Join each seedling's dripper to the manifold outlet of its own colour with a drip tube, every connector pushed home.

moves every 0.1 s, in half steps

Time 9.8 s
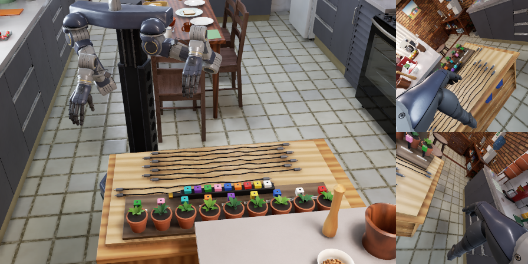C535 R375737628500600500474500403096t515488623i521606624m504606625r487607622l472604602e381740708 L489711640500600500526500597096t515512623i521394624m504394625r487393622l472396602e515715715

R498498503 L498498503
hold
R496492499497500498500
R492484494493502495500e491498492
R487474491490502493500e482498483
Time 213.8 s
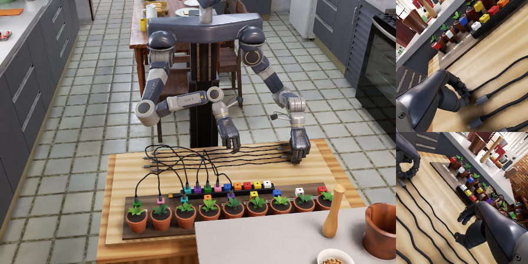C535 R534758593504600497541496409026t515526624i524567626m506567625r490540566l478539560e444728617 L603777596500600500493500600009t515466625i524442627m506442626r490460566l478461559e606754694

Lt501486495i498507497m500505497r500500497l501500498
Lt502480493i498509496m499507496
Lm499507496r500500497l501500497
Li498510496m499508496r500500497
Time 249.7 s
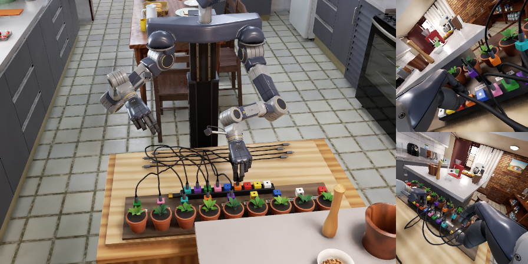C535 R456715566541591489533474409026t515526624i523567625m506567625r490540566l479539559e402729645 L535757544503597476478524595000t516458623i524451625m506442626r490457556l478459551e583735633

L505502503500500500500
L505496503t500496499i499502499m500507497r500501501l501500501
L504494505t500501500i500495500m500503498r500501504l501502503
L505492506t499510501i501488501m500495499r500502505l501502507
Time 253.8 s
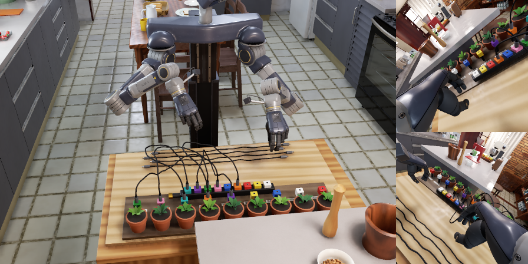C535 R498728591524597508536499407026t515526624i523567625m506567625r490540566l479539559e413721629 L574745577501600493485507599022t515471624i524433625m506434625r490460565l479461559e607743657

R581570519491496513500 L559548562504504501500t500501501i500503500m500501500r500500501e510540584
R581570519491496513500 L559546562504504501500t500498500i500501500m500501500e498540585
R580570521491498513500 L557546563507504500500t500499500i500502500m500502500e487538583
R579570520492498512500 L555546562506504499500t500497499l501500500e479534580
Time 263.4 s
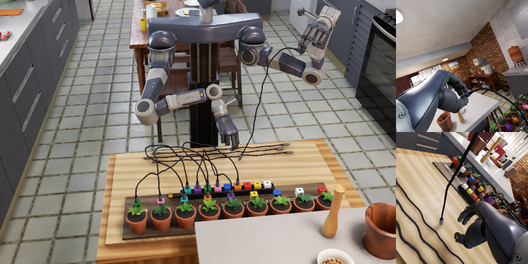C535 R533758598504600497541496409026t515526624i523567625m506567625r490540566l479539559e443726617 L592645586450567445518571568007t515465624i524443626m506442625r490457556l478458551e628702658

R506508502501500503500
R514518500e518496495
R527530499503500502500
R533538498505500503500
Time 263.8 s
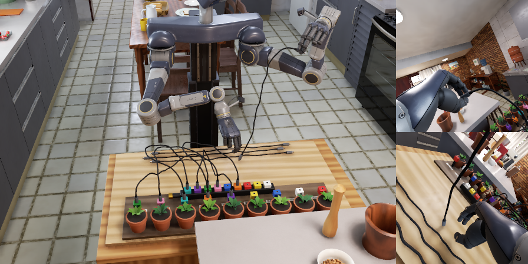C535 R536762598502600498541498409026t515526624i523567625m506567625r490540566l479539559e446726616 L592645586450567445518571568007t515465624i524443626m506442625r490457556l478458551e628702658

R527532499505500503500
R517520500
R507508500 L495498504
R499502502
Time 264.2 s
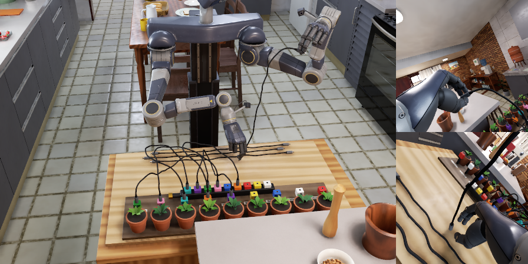C535 R541768597500600501541501409026t515526624i523567625m506567625r490540566l479539559e451728616 L592645586450567445518571568007t515465624i524443626m506442625r490457556l478458551e628702658

hold
Lt504483494i498510496
R499498502
hold
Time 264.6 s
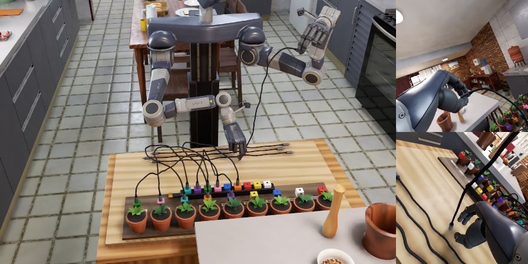C535 R541768597500600501541501409026t515526624i523567625m506567625r490540566l479539559e451728616 L592645586450567445518571568007t515465624i524443625m506442625r490457556l478458551e628703658

hold
hold
R502500504
R507502505498500499500
R514504507497500498500t501505499i500498500m500498500r500500498
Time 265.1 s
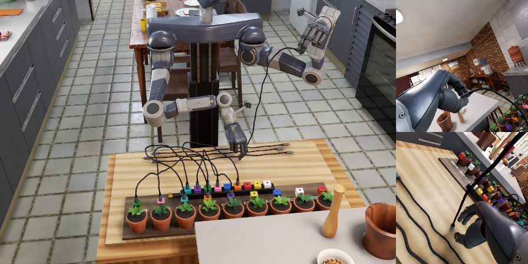C535 R542768597501600500541500409026t515527624i523567625m506567625r490540566l479539559e452728616 L592645586450567445518571568007t515465624i524443625m506442625r490457556l478458551e628703658

R518506510497500498500t500502500r500500499
R518506510t500503500i500499500
R516504508499500497500t500498500i500501500m500501500r500500501 L496498502
R512502508t500503500i500498500m500498500r500500499
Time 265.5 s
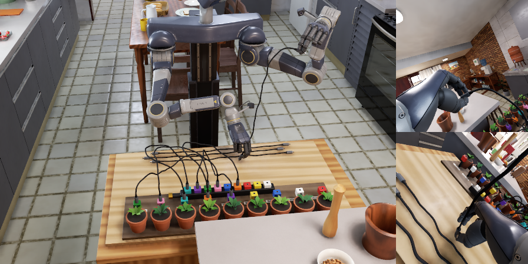C535 R546769599502600499541498409022t515529624i523566625m506566625r490540566l479539559e455729616 L592645586450567445518571568007t515465624i524443625m506442625r490457556l478458551e628703658

R505500506498500499500t500499500i500499500m500499500r500500501e508494496
hold
R499498502m500501500r500500501
hold
Rt500504500i500496500m500496500
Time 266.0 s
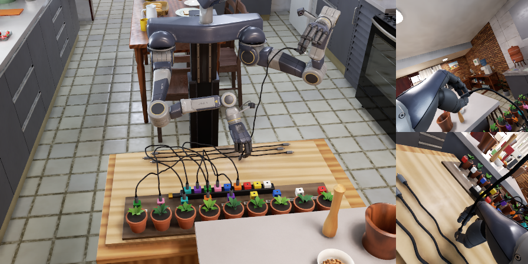C535 R547769599502600498541497409022t515528624i523565625m506565625r490540566l479539559e456728616 L592645586450567445518571568007t515465624i524443625m506442625r490457556l478458551e628703658

hold
Rt500504500i500496500m500495500
Rt500503500i500495500m500495500
Rt500503500m500495500
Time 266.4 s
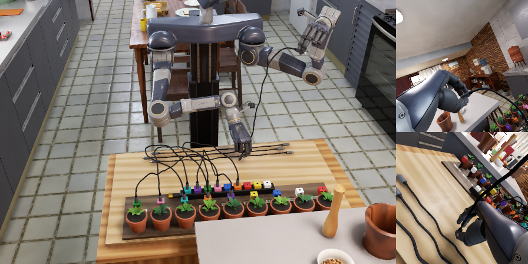C535 R547769599502600498541497409011t515533624i523560625m506559625r490540566l479539559e456728616 L592645586450567445518571568007t515465624i524443625m506442625r490457556l478458551e628703658

Rt500503500i500495500m500495500
Rt500503500i500495500m500495500
Rt500503500i500495500m500495500
Rt499500500i500497500m500499500
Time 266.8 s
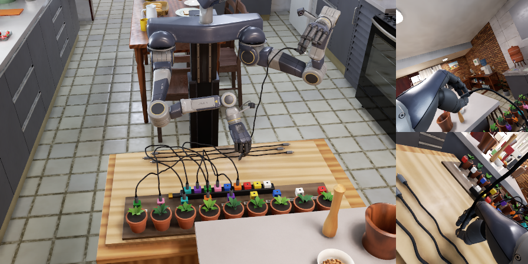C535 R547769599502600498541497409003t515535624i524554626m506554626r490540566l479539559e456728616 L592645586450567445518571568007t515465624i524443625m506442625r490457556l478458551e628703658

Rt500505499i500498499m500497499r500500499
Rt500509498i499497499m500495498r500500497l500500497
Rl501500497
Rr500500497
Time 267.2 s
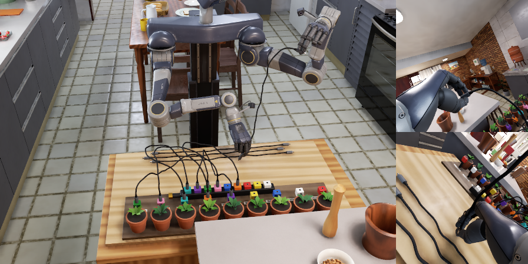C535 R547769599502600498541497409000t516538624i523550625m507554626r490540564l479539557e456728616 L592645586450567445518571568007t515465624i524443625m506442625r490457556l478458551e628703658

Rt500507498i500498500r500500497l501501498
Ri500498499m499494497r500500497l500500498 Lt502483494
Rr500500497l500500498
hold
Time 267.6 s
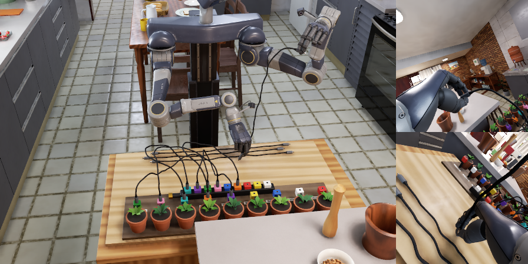C535 R547769599502600498541498409000t516538624i523549625m507554626r490540561l479539555e456728616 L592645586450567445518571568007t515465624i524443625m506442625r490457556l478458551e628703658

Rt500508498r500501498l500501498
hold
hold
Rr499501499l500501499
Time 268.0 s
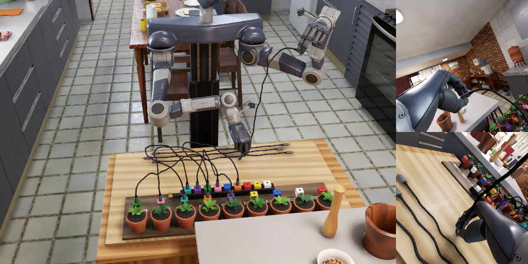C535 R547769599502600498541497409000t516538625i523550624m507554626r490541559l479540553e456728616 L592645586450567445518571568007t515465624i524443625m506442625r490457556l478458551e628703658

R496500502
hold
Rr500501499
hold
hold
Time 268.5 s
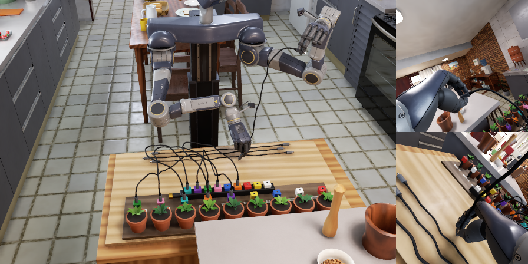C535 R547769599502600498541497409000t516538625i523550624m507554626r490542557l478541552e456728616 L592645586450567445518571568007t515465624i524443625m506442625r490457556l478458551e628703658

hold
R497492501 L503512502503500502500
R496480499 L512530503507500505500
R489460498497500498500 L525554505512500508500
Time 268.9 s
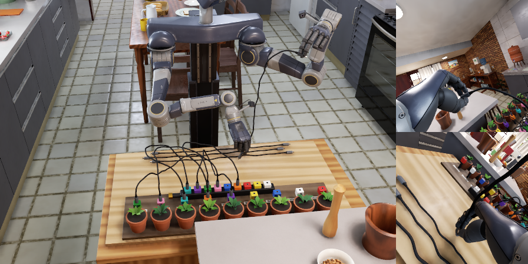C535 R546767599502600498541497409000t516538625i523550624m507554626r490542557l478541552e456728616 L594650586448567447517569571007t515465624i524443625m506442625r490457556l478458551e628705658

R479444495493500495500 L537572506516500508500e502548528
R465434488487498491500 L543586508519500511500
R452428482483498489500e442482497 L543590508519500511500
R446426480482498488500e434482501 L539592507520500509500
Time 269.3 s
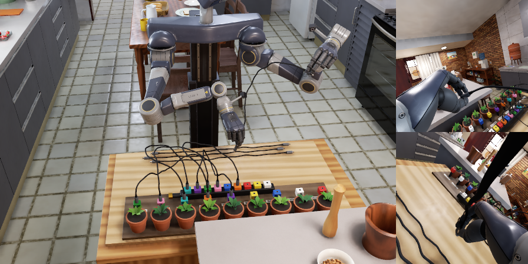C535 R539752595509599488542485410000t516538625i523550624m507554626r490542557l478541552e448724615 L604669587443569456511559580007t515465624i524443625m506442625r490457556l478458551e628717664

R444426479480498486500e433484505 L535592505522500510500
R449424480479498485500e438484509 L527596504521500512500
R457420481480498486500e447482507 L519600504521500512500
R469416481480498486500e461478505 L514600505521500512500
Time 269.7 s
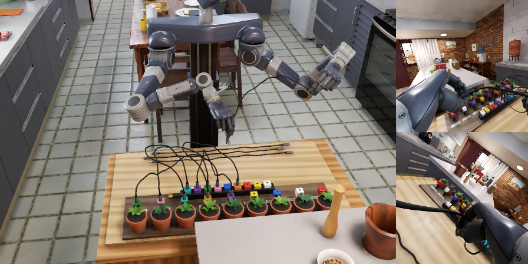C535 R529735590520594473540467415000t516538625i523550624m507554626r490542557l478541552e435721616 L609691588436570468506547588007t515465624i524443625m506442625r490457556l478458551e625728670

R476412481479498488500 L509602504522500510500
R481410482479498488500 L503602502524500511500t504483494i498510496
R484410482480498486500e478476500 L497600501523500513500
R490410483480498486500e485474497 L487600501521500512500
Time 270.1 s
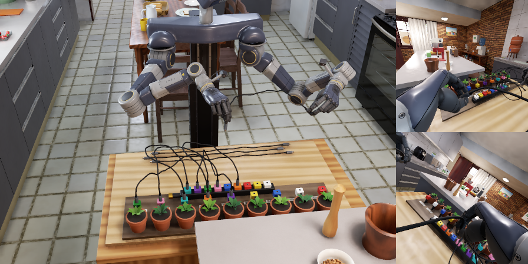C535 R526715585529587460538451422000t516538625i523550624m507554626r490542557l478541552e429715616 L610714589429568479503531595007t515465624i524443625m506442625r490457556l478458551e619738673

R497410483480498486500e492474494 L478600500522500510500
R507412486480498486500e504474491 L474598499522500510500
R516412484480498486500e513474487 L470598499521500512500
R520412485480498486500e515474486 L464596500519500511500
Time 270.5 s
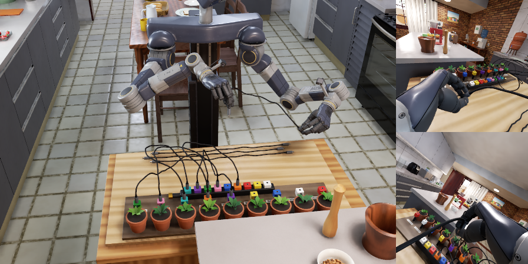C535 R529696581538577448534436431000t516538625i523550624m507554626r490542557l478541552e430709614 L604736589423563490501516599007t515465624i524443625m506442625r490457556l478458551e612747677

R522412486480498486500e522474486 L458592498516500508500
R525414488482498488500e525470485 L448586498513500506500
R532416488483498489500e533466484 L438584499511500505500
R540420488487498491500e543464483 L436580498511500505500
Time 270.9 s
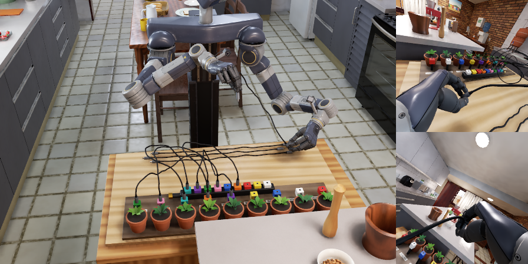C535 R535679578544567441530427439000t516538625i523550624m507554626r490542557l478541552e436702611 L594753588420560496500507600007t515465624i524443625m506442625r490457556l478458551e603755680

R546422490488498492500e549456485 L436578498511500505500
R548422489490500493500 L445572499508500503500
R550424491492500494500 L457564500506500502500
R547428491492498494500 L474548499
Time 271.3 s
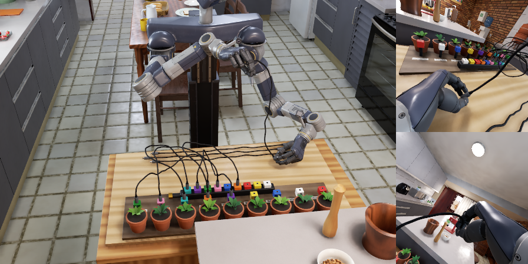C535 R547660574548560436526421445000t516538625i523550624m507554626r490542557l478541552e448692608 L581770588418558500500500600007t515465624i524443625m506442625r490457556l478458551e594761682

R541436494492498494500 L487532501502500501500
R528454495e529470500 L494520501
R516472498497500498500 L496512502t502487496i498508497m500505498
R504482501 Lt501496499i499503499m500502499
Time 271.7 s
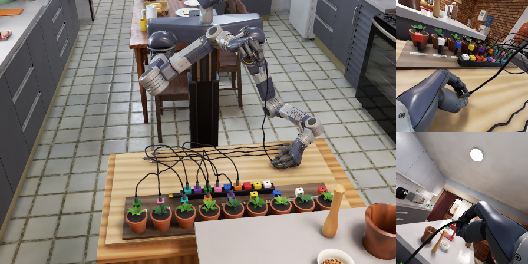C535 R554651573549557434525419448000t516538625i523550624m507554626r490542557l478541552e455685608 L580775587418557500500500600007t515465624i524443625m506442625r490457556l478458551e592762682

R498484503 L499498502t500501500i500499500m500499500
R496490502499500497500 L502494501499500494500t500502500i500498500m500498500
L502490501498502489500t500499500i501500500m500499500
L504486501496504481500t500504500i500494500m500496500r500501502l500501501
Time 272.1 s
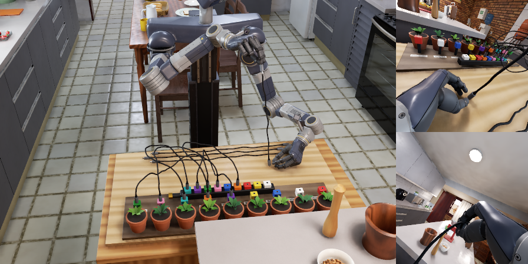C535 R554650573550557434524418448000t516538625i523549624m507554626r490542557l478541552e455685608 L581774587421562501501501600010t515467625i524442625m506441625r490457556l478458551e592761682

L506482502495506475500m500496500r500503504l501502505e521488497
L504478501494508469500t500506500i499492500m500493500r500501505l500501503
L504480501494508467500t500503500i500496500m500496500r500501503l501502505
L502484501494508467500t500503500i500497500m500496500r500500502l500500503
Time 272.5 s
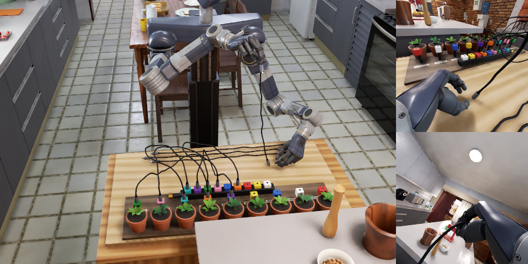C535 R554650573550556434524418448000t516538625i523549624m507554626r490542557l478541552e455685608 L583771587438578501507504600023t515472624i524434625m506434625r490459561l478460556e596759682

L497488501495508468500r500500502
L494490501494508467500r500500502l500500502
L494492501494508467500r500500502
L493492503494508467500r500500502
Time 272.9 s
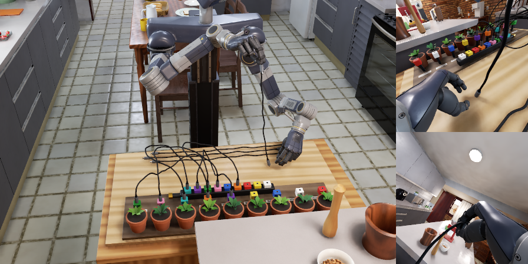C535 R553650573550557434524418448000t516538625i523549624m507554626r490542557l478541552e455685608 L584769587459591501514505599025t515473624i524433625m506432625r490459563l478460558e598758681

L492492502494508467500r500500502l501500501
L492494502495508468500r500500502
L493494500495506468500l501501501e512492496
L493494503494506469500r500501501
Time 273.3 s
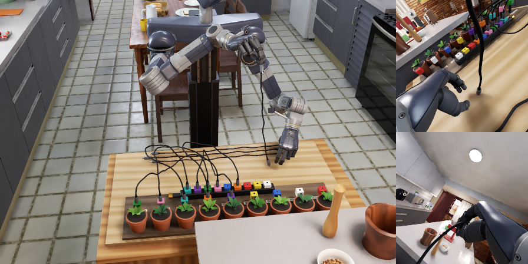C535 R553650573550556434524418448000t516538625i523549624m507554626r490542557l478541552e455685608 L583769587480598499520505598026t515473624i524433625m506432625r490459565l479461559e600757680

L493494503495506472500
L494496501496506478500
L496498502497504486500
L496498502499502494500
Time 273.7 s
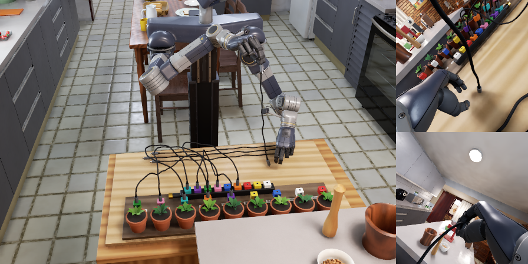C535 R553650573550556434524418448000t516538625i523549624m507554626r490542557l478541552e455685608 L583768587497600497525504597026t515473624i524433625m506432625r490460566l479461560e600756680

hold
hold
hold
L495498504497500501500
L492498504492500504500
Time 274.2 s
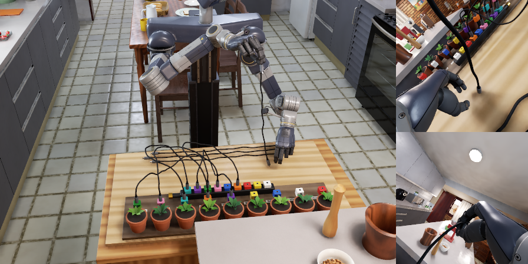C535 R554650572550557434524418448000t516538625i523549624m507554626r490542557l478541552e455685608 L583768587496600495525506597026t515473624i524433625m506432625r490460566l479461560e600757680

L487498508489502509500
L483498510484502513500
L479498510481502514500
L480500508482502512500
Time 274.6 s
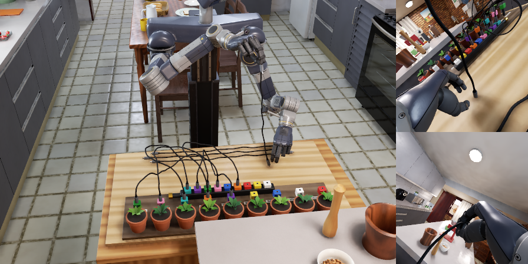C535 R554650573550556434524418448000t516538625i523549624m507554626r490542557l478541552e455685608 L579768588487598483525520595026t515473624i524433625m506432625r490460566l479461560e592761686

L486498507486502510500
L491498506491502506500
L495498504
L496500502499500502500
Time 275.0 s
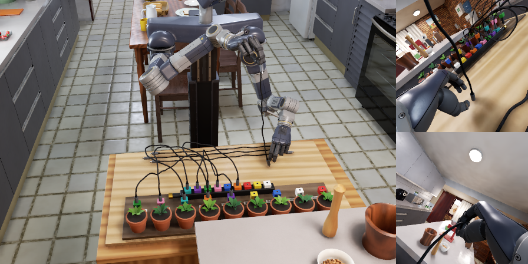C535 R553650573550556434524418448000t516538625i523549624m507554626r490542557l478541552e455685608 L577768588483596478525526593026t515473624i524433625m506432625r490460566l479461560e587764689

hold
hold
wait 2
L495500504502500497500
L489500502505500496500t500499500
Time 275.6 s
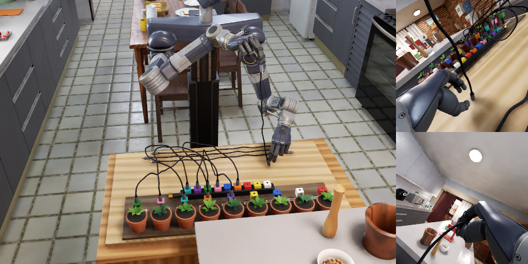C535 R553650573550557434524418448000t516538625i523549624m507554626r490542557l478541552e455685608 L577768588483596479525525593026t515473624i524433625m506432625r490460566l479461560e586764689

L482502502508500496500m500501500
L478502504508498496500i500501500m500502500
L477502506507498497500t500496499i500502500m500501500r500500499l500500499
L479502505504500498500t500499500m500501500r500499500l500499500
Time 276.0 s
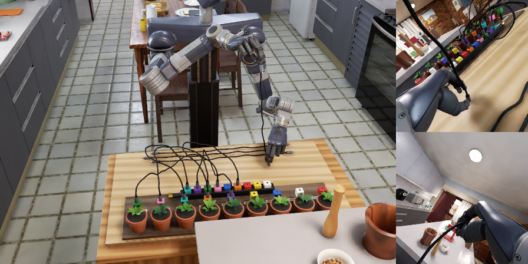C535 R553650572550557434524418448000t516538625i523549624m507554626r490542557l478541552e455685608 L573769589486598484525519595023t515472624i524434625m506434625r490460566l479461560e587763688

L485500504t500496499m500501500l500500499
L492500504t500501500r500500501l500500501
Ll500500501
Ll500500501
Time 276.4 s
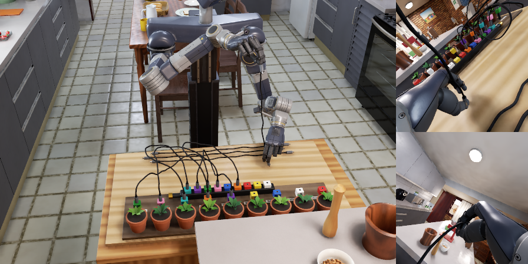C535 R553650573550556434524418448000t516538625i523549624m507554626r490542557l478541552e455685608 L571769589486598484526519595021t515471624i524435625m506435625r490460566l479461560e587764688

L497498501t500498500i500504500m500503500l500500499
Lt500496500i500505500m500504500l500500499
Li500505500m500504500
Lt500497500i500505500m500504500
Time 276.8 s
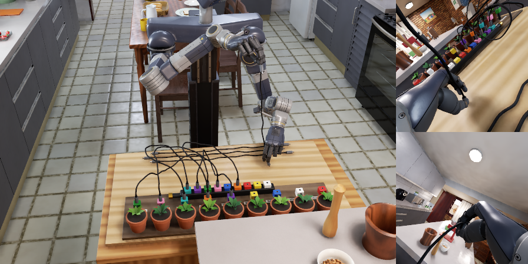C535 R553650573550556434524418448000t516538625i523549624m507554626r490542557l478541552e455685608 L571769589486598484526519595013t515468624i524440625m506439625r490460566l478461559e587764688

Lt500497500i500505500m500504500
Li500505500m500504500
Lt500497501i500505500m500504501
Lt500497501i500505500m500504501
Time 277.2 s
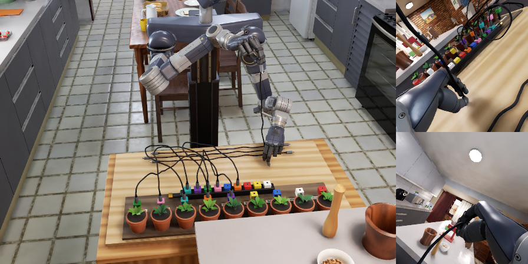C535 R553650573550556434524418448000t516538625i523549624m507554626r490542557l478541552e455685608 L571769589486598484526519595004t515465625i524446626m506444626r490460566l478461559e587764688

Lt500496500i500504500m500505500
Lt500494500m500503500
Lt500496498i499502499m500502498r500500499
Lt500490497i499505498m500506497r500500497l501500498
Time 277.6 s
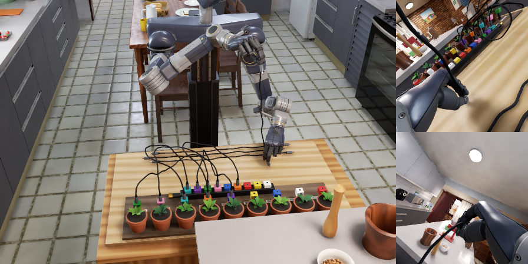C535 R553650573550556434524418448000t516538625i523549624m507554626r490542557l478541552e455685608 L571769589486598484526519595000t515463625i524450625m506445626r490460566l478461559e587764688

Li499505498
Lt500490497r500500497l501500497
Lr500500497
Lr500500497l500500498
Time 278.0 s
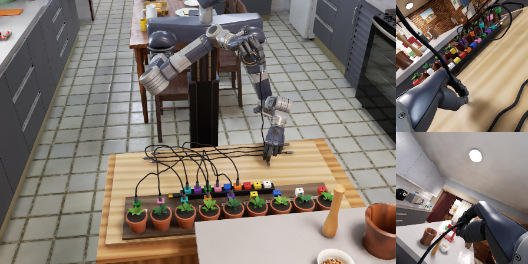C535 R553650573550556434524418448000t516538625i523549624m507554626r490542557l478541552e455685608 L571769589486598484526519595000t516462625i524451625m507445626r490460562l479461556e587764688

Lr500500497l500500498
hold
Lr500499498l500499498
R498500503 L499496502
R489508505502502501500 L499488502
